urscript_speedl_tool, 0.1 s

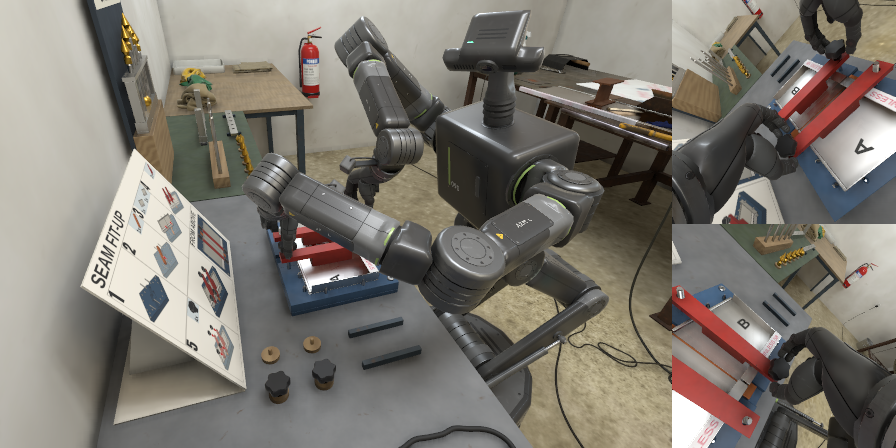R 64 455 758, 0 100 0, -45 0 90, 42, tips 15 18 124, 24 75 126, 7 75 126, -10 41 57, -22 41 52. L -91 456 622, 0 100 0, 11 1 -99, 42, tips 15 -19 124, 24 -76 126, 6 -75 125, -10 -42 58, -22 -41 52. Base. Camera 1353, 1 55 84, 100 -2 0

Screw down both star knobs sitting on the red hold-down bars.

speedl(in_tool([0.000, 0.000, 0.000, 0.00, 0.00, 0.00]), a=5) # right
rq_move(130) # right
set_thumb([0.000, 0.000, 0.000]) # right
set_index([0.000, 0.000, 0.000]) # right
set_middle([0.000, 0.000, -0.010]) # right
set_ring([0.000, -0.002, 0.022]) # right
set_little([0.003, -0.005, 0.021]) # right
speedl(in_tool([0.000, 0.000, 0.000, 0.00, 0.00, 0.00]), a=5) # left
rq_move(131) # left
set_thumb([0.000, 0.000, 0.000]) # left
set_index([0.000, 0.000, 0.000]) # left
set_middle([0.000, 0.000, 0.000]) # left
set_ring([0.000, 0.005, 0.021]) # left
set_little([-0.002, 0.007, 0.011]) # left
set_base([0.000, 0.000, 0.00])
